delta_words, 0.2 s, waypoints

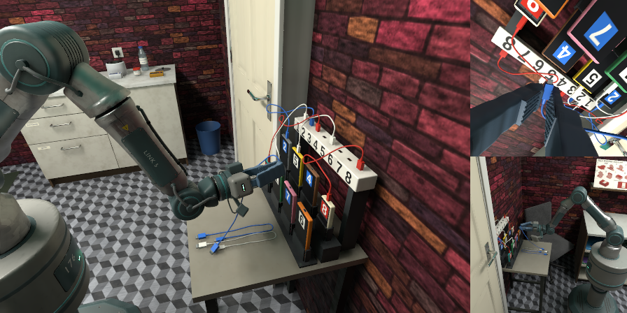R 90 388 571, 92 -4 39, -35 39 85, 9. Base. Camera 1360, -3 52 85, 100 6 0

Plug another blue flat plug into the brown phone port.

R right 22 up 2 away 9 tipaway 13 tipleft 6 close 9 B500500500
